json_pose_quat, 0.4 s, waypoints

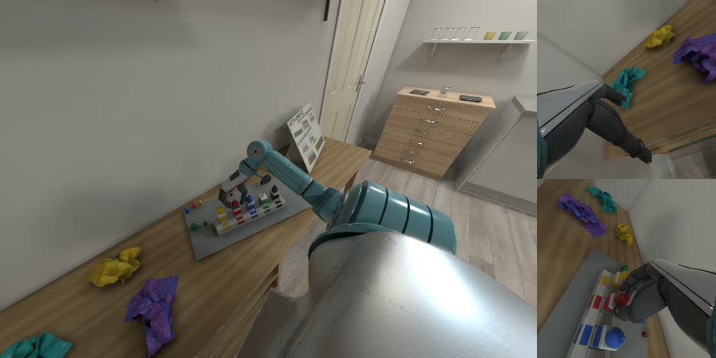R 457 -424 889, 0 -1 -100, 73 69 -1, 30, tips 15 24 124, 23 69 125, 6 70 125. L 374 179 915, -6 0 -100, -100 0 6, 96, tips 15 12 123, 21 -106 124, 4 -106 125. Base. Head -60 38. Camera 114 -75 1370, 39 -68 -61, -87 -50 0
{"right": {"position": [0.457, -0.424, 0.889], "rotation": [0.001, 0.395, 0.919, -0.005], "gripper": 0.030, "thumb": [0.015, 0.024, 0.124], "index": [0.023, 0.069, 0.125], "middle": [0.006, 0.070, 0.125]}, "left": {"position": [0.374, 0.179, 0.915], "rotation": [0.021, 0.706, -0.707, -0.022], "gripper": 0.096, "thumb": [0.015, 0.012, 0.123], "index": [0.021, -0.106, 0.124], "middle": [0.004, -0.106, 0.125]}, "base": [0.000, 0.000, 0.000], "head": [-1.048, 0.662]}

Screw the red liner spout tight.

{"right": {"position": [0.458, -0.425, 0.890], "rotation": [0.001, 0.013, 1.000, -0.001], "gripper": 0.024, "thumb": [0.015, 0.029, 0.124], "index": [0.024, 0.064, 0.125], "middle": [0.006, 0.065, 0.125]}, "left": {"position": [0.374, 0.179, 0.914]}}
